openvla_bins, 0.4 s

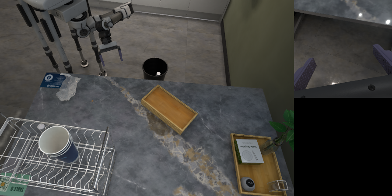R -222 -234 1245, 23 92 33, -92 32 -24, 110. Base. Camera 1704, 4 -54 -84

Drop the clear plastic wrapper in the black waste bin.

74 148 75 122 148 155 255 128 128 128
